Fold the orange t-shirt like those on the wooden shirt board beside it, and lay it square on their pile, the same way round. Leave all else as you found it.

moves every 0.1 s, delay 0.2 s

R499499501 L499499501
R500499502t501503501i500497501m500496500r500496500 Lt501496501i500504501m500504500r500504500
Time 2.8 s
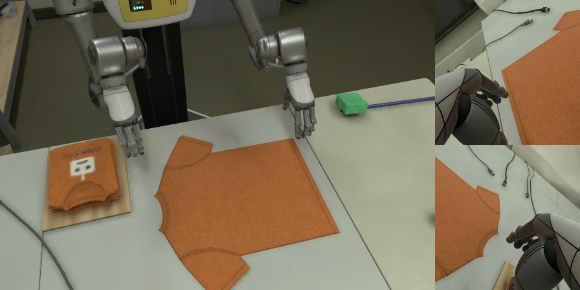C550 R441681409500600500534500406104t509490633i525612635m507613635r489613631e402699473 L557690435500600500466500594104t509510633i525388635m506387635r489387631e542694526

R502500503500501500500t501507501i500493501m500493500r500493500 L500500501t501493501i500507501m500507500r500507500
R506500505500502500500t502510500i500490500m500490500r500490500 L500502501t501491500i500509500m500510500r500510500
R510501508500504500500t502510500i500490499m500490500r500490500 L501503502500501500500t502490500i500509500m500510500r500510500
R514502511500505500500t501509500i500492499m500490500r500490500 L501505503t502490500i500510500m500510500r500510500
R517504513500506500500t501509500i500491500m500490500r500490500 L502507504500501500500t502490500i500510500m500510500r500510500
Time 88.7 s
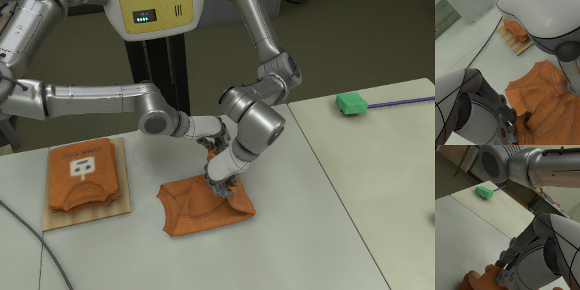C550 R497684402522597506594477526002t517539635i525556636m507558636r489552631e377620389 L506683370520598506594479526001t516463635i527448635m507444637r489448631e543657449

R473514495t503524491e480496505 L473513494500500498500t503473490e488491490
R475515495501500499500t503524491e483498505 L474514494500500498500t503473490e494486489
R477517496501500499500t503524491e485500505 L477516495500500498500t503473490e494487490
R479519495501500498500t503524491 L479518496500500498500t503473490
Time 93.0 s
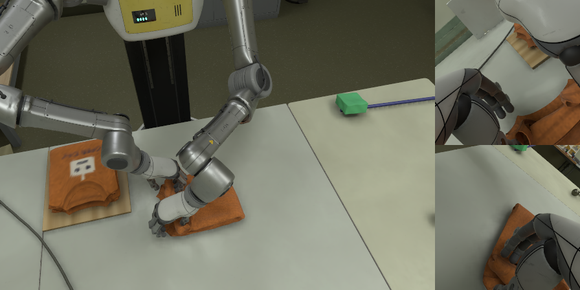C550 R461716391493600498596507527040t514523634i525579635m507579636r489579631e365620392 L470715359494600498596507526040t514477634i524421635m506421635r489421631e523663447

R490498499498500505500 L493498500499500505500
R492498499498500505500 L494498500498500505500
R492498499499500505500 L494498500498500505500
R493498499499500505500 L494499500499500505500
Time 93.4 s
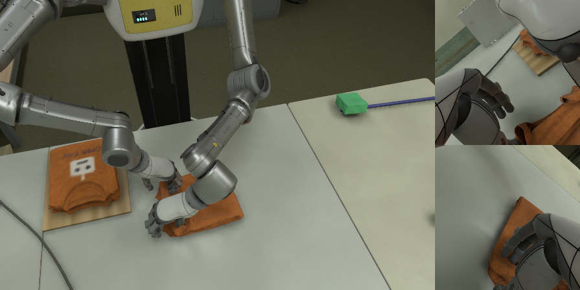C550 R457716390485599496595516526040t514523634i525579635m507579635r489579631e366618391 L466715358485599496595516526040t514477634i524421635m506421635r489421631e522664448

R494499500499500505500 L494499500499500505500
R494500500499500503500 L494499499
R493500500 L493500500
R493500499 L492500500
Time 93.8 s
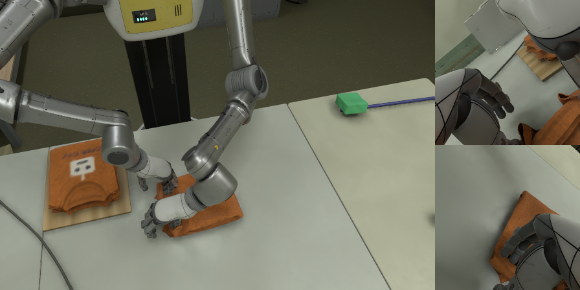C550 R454715389479598494594522526040t514523634i525579635m507579635r489579631e366616391 L464715357479598495594522526040t514477634i524421635m506421635r489421631e521665448

R493500499 L492499500
R494500499 L493499499
R494500500 L493499499
R493498500 L493497499
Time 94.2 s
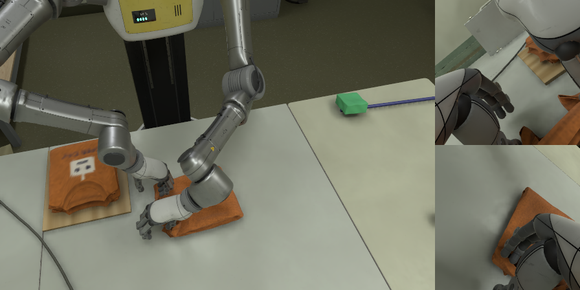C550 R450716388477597494594523526040t514523634i525579635m507579635r489579631e364615392 L460715356477597494594524526040t514477634i524421635m506421635r489421631e518665447

R492495500 L492495500
R492493499 L492493500
R493492499 L492492500
R494489499 L495489500
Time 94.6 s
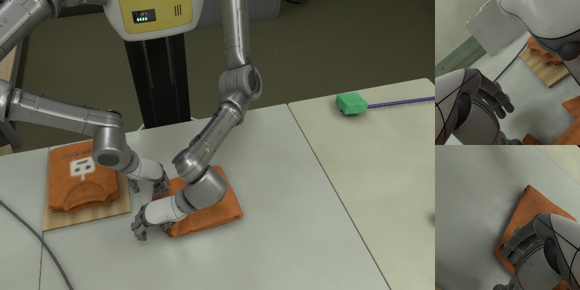C550 R447715387477597494594523526040t514523634i525579635m507579635r489579631e362614392 L457715355477597494594524526040t514477634i524421635m506421635r489421631e516663446

R496485500e498487500 L497485500
R498483501e500484499 L499483501
R499483501e501487499 L499483501
R499488501e501493499 L499488501
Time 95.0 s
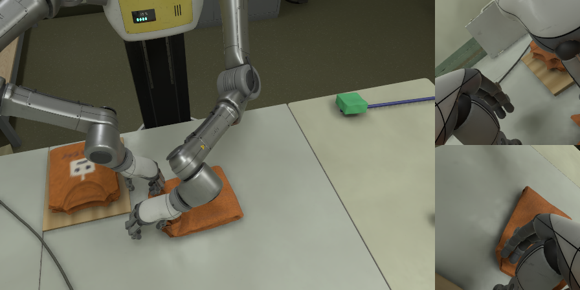C550 R445711387478597494594523526040t514523634i525579635m507579635r489579631e359610393 L454711355477597494594524526040t514477634i524421635m506421635r489421631e515662445

Re502498499
hold
hold
hold
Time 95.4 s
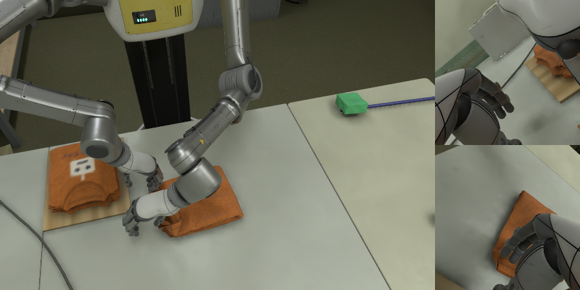C550 R444706386477597494594524526040t514523634i525579635m507579635r489579631e358606393 L454706354477597494594523526040t514477634i524421635m506421635r489421631e516662444

hold
R501499502 L501499503
R502499502 L502499503
hold
L501498502
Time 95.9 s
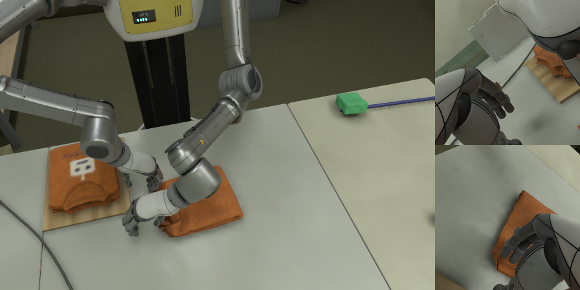C550 R444706386477597494594524526040t514523634i525579635m507579635r489579631e358606393 L454706354477597494594524526040t514477634i524421635m506421635r489421631e516662444

hold
hold
Le503494497
Le512487493
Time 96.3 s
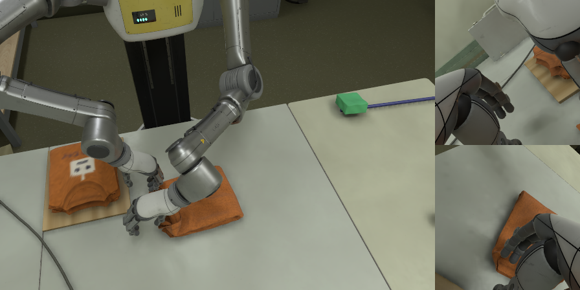C550 R444706387477597494594524526040t514523634i525579635m507579635r489579631e359606393 L454706355477597494594524526040t514477634i524421635m506421635r489421631e517662445

Le519480490
Le520476489
Le518474488
Le515473488
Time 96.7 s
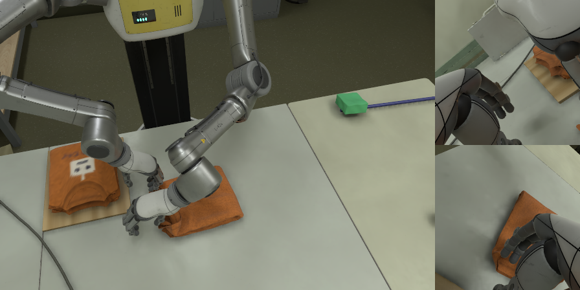C550 R444706387477597494594524526040t514523634i525579635m507579635r489579631e359606393 L454706355478597494594523526040t514477634i524421635m506421635r489421631e522658443

Le511474489
L504497502500499501500
R501498502 L508497503
R502498502 L514496504500498500500
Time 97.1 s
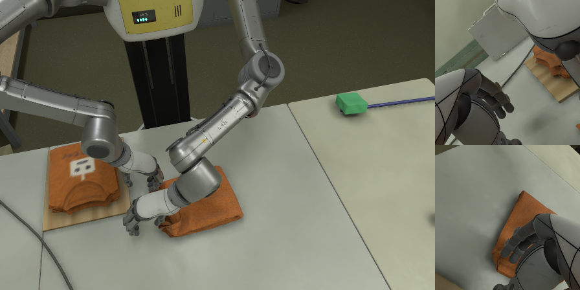C550 R444706387477597494594524526040t514523634i525579635m507579635r489579631e359606393 L454706355478597494594523526040t514477634i524421635m506421635r489421631e529648439

R503498502500500501500 L520494505501496498500e517495503
R503498502 L526493506501495498500e523493505
R504497503 L532492507501494497500
R505497503499500501500 L538492508501493497500
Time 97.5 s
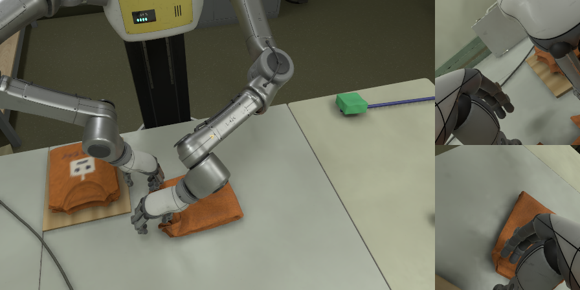C550 R445706387477597494594524526040t514523634i525579635m507579635r489579631e359606393 L461705356479598493593522530040t514477634i524421635m506421635r489421631e535647440

R506498503 L541490509502492497500
R507498504 L542491510502492496500
R507498504500500501500 L540491510502492496500
R508498504 L537492510502492496500
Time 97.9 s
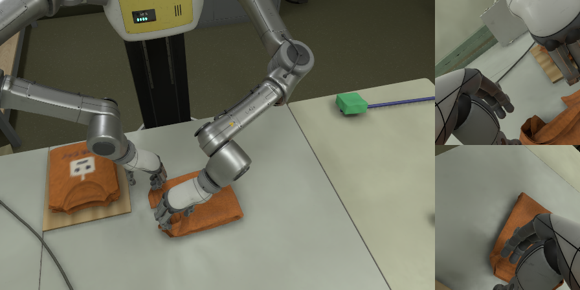C550 R447705387476597493593525526040t514523634i525579635m507579635r489579631e361606392 L476701359484598493590517540040t514477634i524421635m506421635r489421631e549644445

R510498504 L534493509502491496500e524491512
R512499505499500501500 L531495510502489497500e523492513
R514499504 L528496511502487498500
R518499499 L527497511502486499500
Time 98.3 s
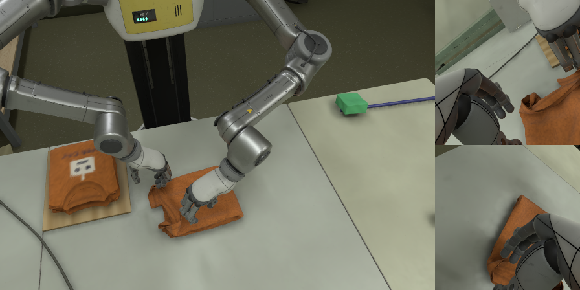C550 R450705389475597493593526526040t514523634i525579635m507579635r489579631e363607391 L491699363491599494585511552040t514477634i524421635m506421635r489421631e561640451

R523500491 L526497511501485499500
R528502480 L526497511501485499500
R532504473 L525497512502485499500
R530505472 L524498512502484499500
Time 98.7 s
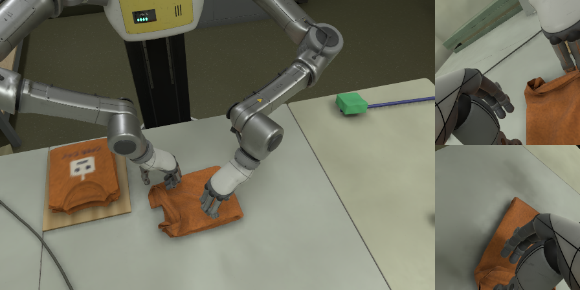C550 R457705388474596493593527526040t514523634i525579635m507579635r489579631e370608389 L501698366493600495574509566040t514477634i524421635m506421635r489421631e570640459

R525505476 L523498512501484499500
R515506484 L521497512501485499500
R507507491499500500500 L519497511502485499500
R502508495 L517498511502484498500
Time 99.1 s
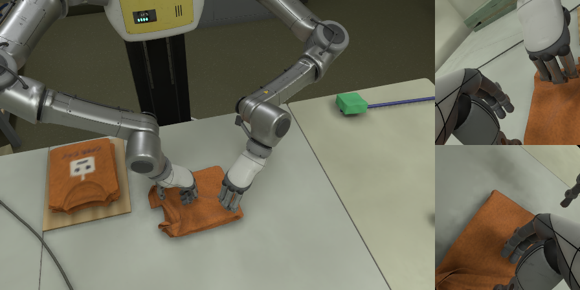C550 R470708376474596493593527526040t514523634i525579635m507579635r489579631e383611387 L513697372496600496555506583040t514477634i524421635m506421635r489421631e577642468

R501509498 L516498510502484498500
R499509499 L514499510502485499500
R499508500 L512499510501485499500
R499507500 L510499509501484498500
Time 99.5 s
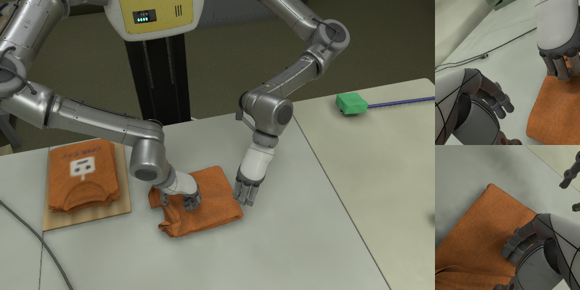C550 R472711374474596493593527526040t514523634i525579635m507579635r489579631e387614387 L520696375498600497538503593040t514477634i524421635m506421635r489421631e580645474

R499505500e504503500 L507498508502485498500
R499503501e504502500 L504499508502485499500
R499502501e503501500 L502499507501485500500
R498500501 L501500509501484500500
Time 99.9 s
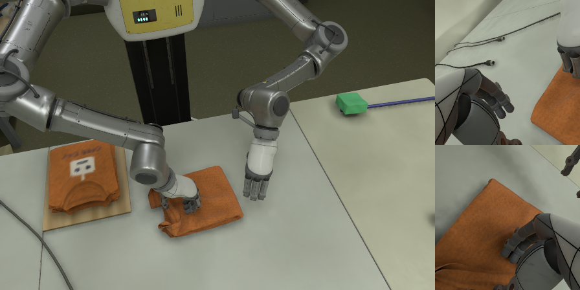C550 R471714373474596493593527526040t514523634i525579635m507579635r489579631e387616387 L524696379500600500514501599040t514477634i524421635m506421635r489421631e580649477

R497500500 L500501510502484500500
R495499500 L499500512502485500500e495507499
R492499499 L499500513502485499500e495507499
R489499498 L498500515501484499500e494509499
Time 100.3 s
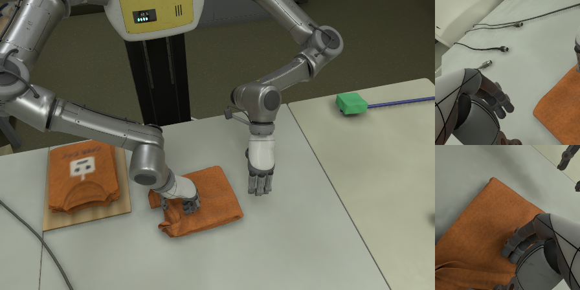C550 R471715373474596492593527526040t514523634i525579635m507579635r489579631e387616387 L525696383499600501491499600040t514477634i524421635m506421635r489421631e578653479

R487499498 L497500515501484500500
R485500498 L497501516501485500500
R484500497 L497501516502485500500
R484500496 L496501517502484500500e494504496
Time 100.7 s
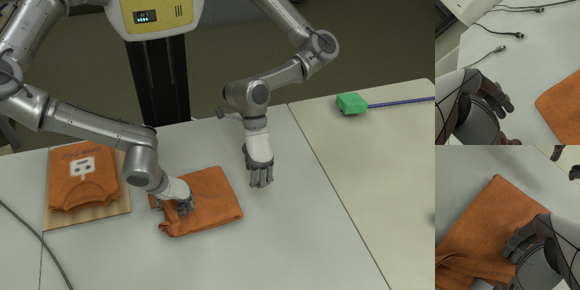C550 R466715372474596492593527526040t514523634i525579635m507579635r489579631e384615387 L524696389498600502469498595040t514477634i524421635m506421635r489421631e576657479

R484500497 L496501516502484500500e494503495
R484500497 L497501516502485500500e492507497
R484501497 L496502515502485500500e489511497
R485500497 L496501514502484500500
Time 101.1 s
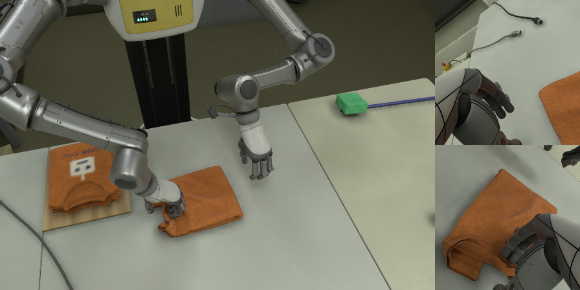C550 R461715370474596492593527526040t514523634i525579635m507579635r489579631e379615388 L523697394497600503451496587040t514477634i524421635m506421635r489421631e574660479

R484500497 L496502513501484500500
R484500497 L496502511501485500500
R484500497 L496502510502485500500
R484498496 L495502508502485501500e486508493
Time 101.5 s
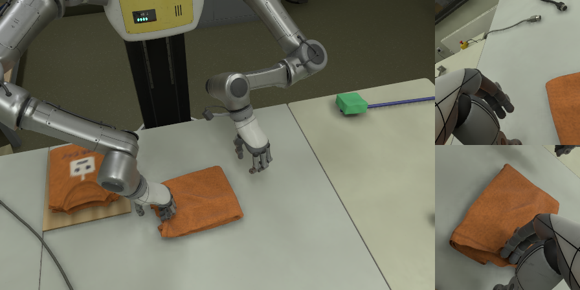C550 R453716368474596492593527526040t514523634i525579635m507579635r489579631e374614389 L522698401495600503430494572040t514477634i524421635m506421635r489421631e569665478

R484496497 L494502507502486501500e493498489
R487493498 L492503505501486501500e504479480
R490492499501500499500 L490503504501486501500e509467474
R494490499501500498500 L488503503501486502500e506465472
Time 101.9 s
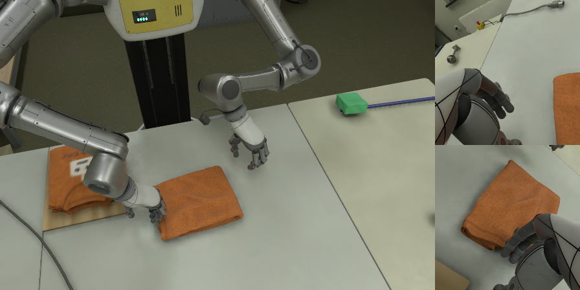C550 R447715366474596492593527525040t514523634i525579635m507579635r489579631e369613390 L519699404493600504417492555040t514477634i524421635m506421635r489421631e564668476

R496489499501500497500 L487503502502486502500e500470473
R499487499501500497500 L485504501502487502500e495475474
R499487499501500496500 L485503501501487502500e492481477
R500487499501500496500 L486503500501488502500e491486481
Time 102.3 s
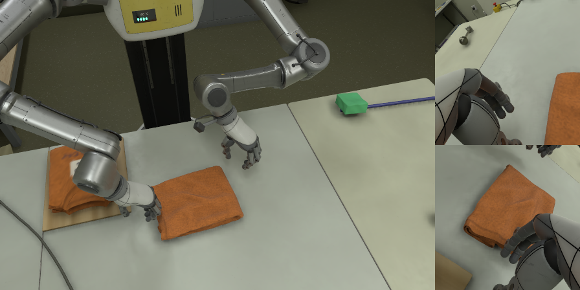C550 R445711366477597494594524526040t514523634i525579635m507579635r489579631e365611391 L514701404490599503408489537040t514477634i524421635m506421635r489421631e567655466

R500487499501500497500 L488502500501490501500e490490484
R500488498500500498500 L490502500501492501500e491493488
R500491499500500498500 L492502500501494501500e493495491
R501494500 L495500500500496501500e496493493
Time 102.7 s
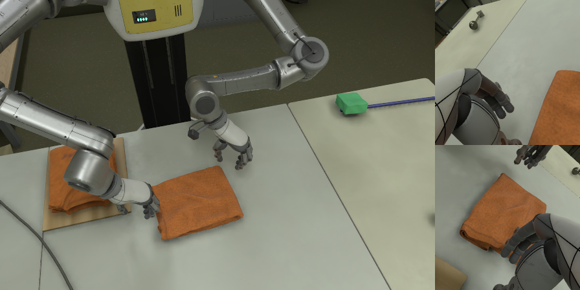C550 R445706365482598495595519526040t514523634i525579635m507579635r489579631e362609392 L509703404488599502403487522040t514477634i524421635m506421635r489421631e563649458

R501496500 L498500500e498493494
L499500501500499500500e500495497
hold
hold
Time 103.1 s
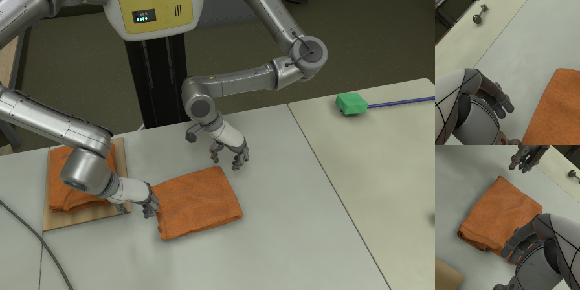C550 R445704364484599495595517526040t514523634i525579635m507579635r489579631e361608392 L506704403487599502402487517040t514477634i524421635m506421635r489421631e561647455

R500499502
hold
R502498501 Le501496498
R506498501 Le501492496
R511497500500499500500 L500500501e501490495
R516496500500498499500 L500501502500499500500e501491496
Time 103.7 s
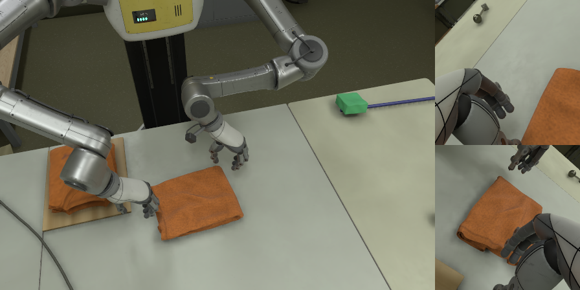C550 R445704364483598495595517526040t514523634i525579635m507579635r489579631e361608392 L506704403487599502402487516040t514477634i524421635m506421635r489421631e561646454

R521495500500497499500 L499501502500498501500e500492496
R526495500500497499500 L499501503499498500500e500492496
R531495500500497500500 L499501502499498500500e499492495
R533495501500496499500 L498501502499498500500e498494495
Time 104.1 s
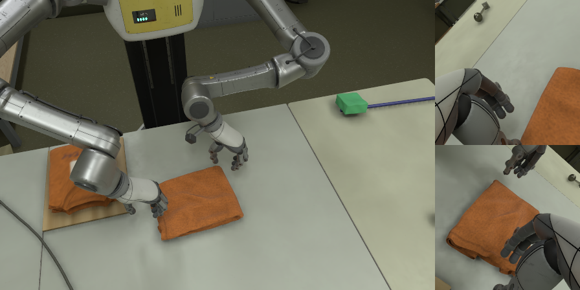C550 R451703364484599495594516529040t514523634i525579635m507579635r489579631e366609391 L506704403486599502402486515040t514477634i524421635m506421635r489421631e562642453

R535495501500496499500 L498502502500498500500e498498497
R534497502500496499500 L498502503500498500500e498501499
R534498504500496499500 L498502503499497500500
R534498505500496499500 L498502503
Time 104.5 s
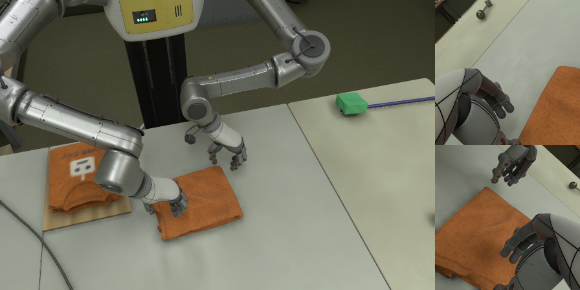C550 R466702363486599495593515534040t514523634i525579635m507579635r489579631e377611388 L505705404487599500402487512040t514477634i524421635m506421635r489421631e561640451

R534498506500496499500e532507497 L498502502499498500500
R534499506500497499500e533505498 L498502502499498500500
R534501507500497500500 L498502502499497500500
R534502508500497500500 L497501503
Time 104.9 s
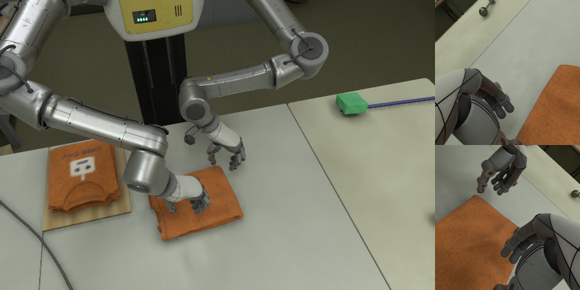C550 R480701365487599495591514540040t514523634i525579635m507579635r489579631e389613386 L504707404487599499401487509040t514477634i524421635m506421635r489421631e560641451

R533504508500497500500 L497502503500498500500
R533506508500497500500 L497502502499498500500
R534507509500497500500e536512506 L498502502499497500500
R533508509500497500500e538512507 L498501502
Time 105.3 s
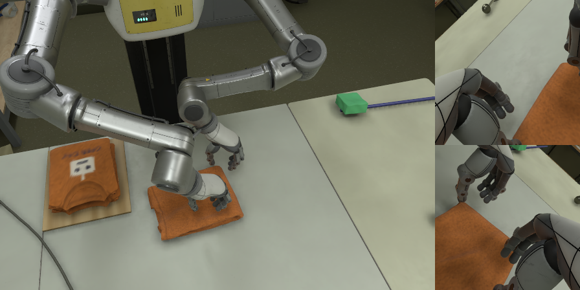C550 R494703368487599495589514544040t514523634i525579635m507579635r489579631e402616387 L503708405487599498401487506040t514477634i524421635m506421635r489421631e559643451

R530508509500497500500e533512509 L498501502499498500500
R526508509e529512509 L498501502499498500500
R520507507500498499500e525510508 L498501502
R515505506 L498501502500499500500
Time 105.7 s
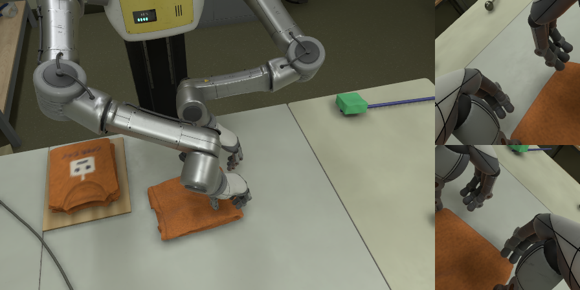C550 R506706371486599495587514547040t514523634i525579635m507579635r489579631e417621389 L503708405487599496401487503040t514477634i524421635m506421635r489421631e559644451

R510503504 L498500501500499500500
R506501503
R502500502 L499499501
hold
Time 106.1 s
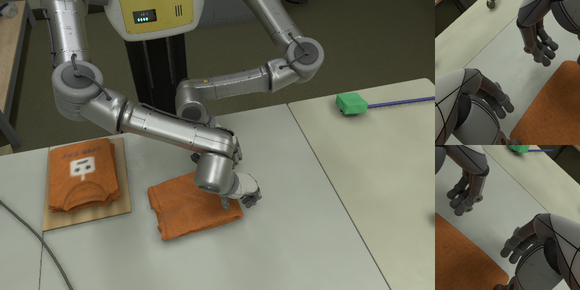C550 R513709373487599496586513549040t514523634i525579635m507579635r489579631e424623392 L502709406487599495401487501040t514477634i524421635m506421635r489421631e558645451

hold
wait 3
R498499501 L499500500
hold
hold
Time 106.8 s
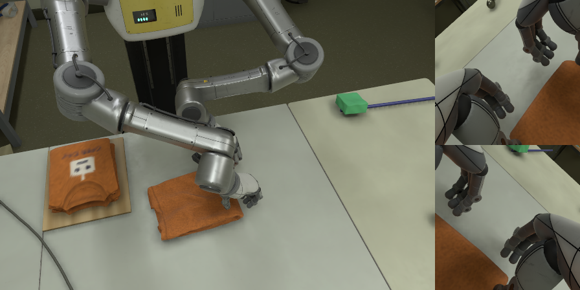C550 R514709374487599495586513549040t514523634i525579635m507579635r489579631e425624392 L502709406487599495401487501040t514477634i524421635m506421635r489421631e558645451

hold
R499499501
R499501501500499500500 L500501500
R500503502 L500503500500501500500
R501505503 L500505500
R501508503 L501507500499502500500
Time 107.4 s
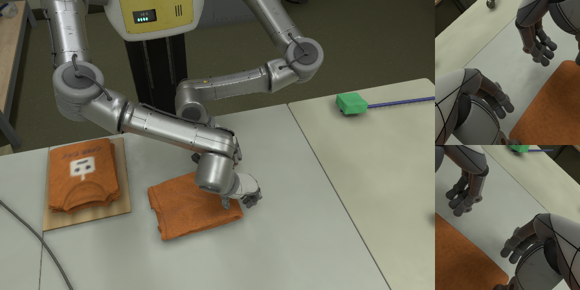C550 R513710373487599495586513549040t514523634i525579635m507579635r489579631e425624392 L502710405487599495401487501040t514477634i524421635m506421635r489421631e558645451

R501510504500499500500 L501510500499502500500
R500512503 L501512500499503500500
R500512502 L500512501
R499512502 L500512501500502500500
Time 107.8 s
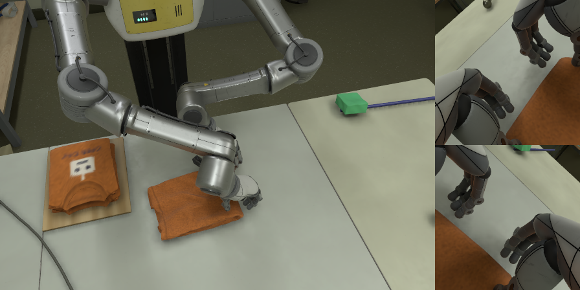C550 R514713374487599495586513550040t514523634i525579635m507579635r489579631e426627393 L502712405487599495401487503040t514477634i524421635m506421635r489421631e558647452

R499511502 L499512501
R498509501 L499510501
R499507500 L499508501e497501499
R499505500 L499505500
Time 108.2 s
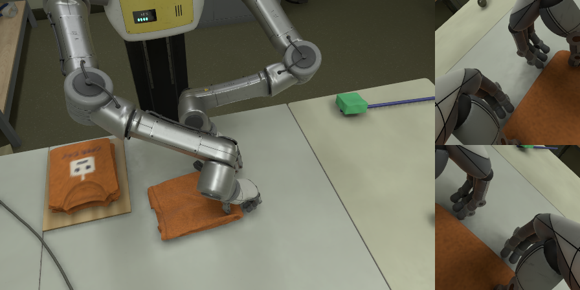C550 R514719375487599496585513550040t514523634i525579635m507579635r489579631e427630395 L503718405487599496401487506040t514477634i524421635m506421635r489421631e557649453

R499503501 L499503500
hold
L500502501
hold
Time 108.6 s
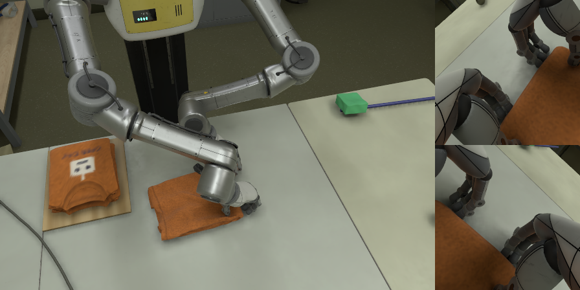C550 R514721374487599495585513550040t514523634i525579635m507579635r489579631e428632396 L503721405486599496401487506040t514477634i524421635m506421635r489421631e557649453

Rt500500501
Li501501500m500499501
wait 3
Ri499499500 Lm500498501
Lt500500501
hold
hold
Rt500500499i501501500
Lm500497501
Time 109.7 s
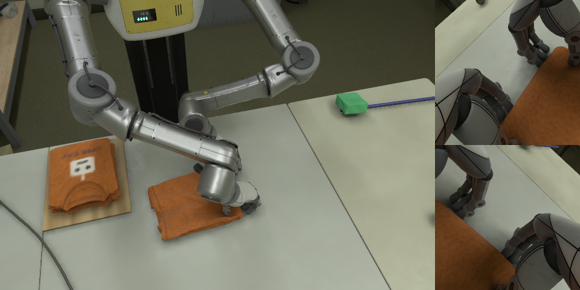C550 R514721374487599495585513550039t514523635i524578635m507579635r489579631e428632396 L503721405486599496401487506039t514477634i525422635m506422635r489421631e557649453

Rt500502499i501500500r500499500 Lt500497500m500500501r500501500
R498500501500499501500t501504500i500496500m500496500r500495500 L498502501t501494499i500504500m500504500r500504500
R497500500 L497502500499500500500t501493499m500505500r500505500
R497500500500500501500i500496500m500496500r500495500 L497502500499500501500t501494500i500504500m500505500r500505500
R496500500499501501500t501503500i500496500m500496500r500495500 L497501500i500504500m500505500r500505500
R496500500499500502500t500503500i500496500m500496500r500495500 L497501500500500501500t501496500i500504500m500505500r500505500
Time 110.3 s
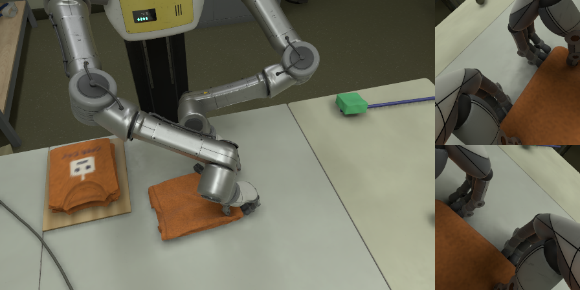C550 R514721374486599495585514551034t514525634i525575635m507575635r489575631e429632396 L502721405486599495401486506032t515474634i525425635m506426635r489424631e557649453

Rt500503500i500496500m500496500r500495500 L497501500499500501500t501495500i499505500m500505500r500505500
R497500501500500502500t500503500i500496500m500495500r500494500 L498501500499499501500t501495500i499505500m500505500r500505500
R496500500t501503500i500495500m500495500r500494500 L498501500499499501500t501495500i500505500m500505500r500505500
R496500500499500501500t501504500i500495500m500495500r500494500 L497501500500500501500t501494500i500506500m500505500r500505500
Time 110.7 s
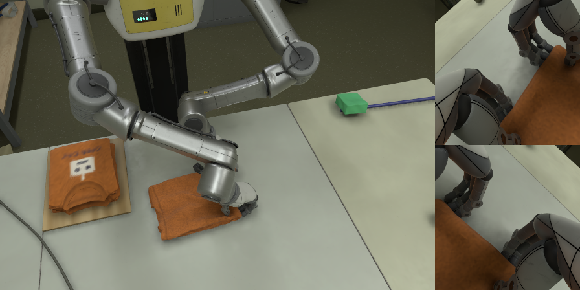C550 R513721374484599494585516551026t515528634i525571635m507571635r489569632e429632396 L501721404484599494401484507023t515470634i525429635m506431635r489431631e557650453

R496500500499500501500t501504500i500495500m500495500r500494500 L496501500500500502500t501493500i500506500m500506500r500505500
R496500500499500502500t501504500i500494500m500495500r500494500 Lt501493499i500507499m500506499r500505500
R496500500t501504500i500494500m500495500r500494500 L497502500499500501500t501492499i500508499m500507499r500505500
R497500500500500501500t501505500i500493499m500494499r500494499 Lt501497499i500507499m500507499r500505500
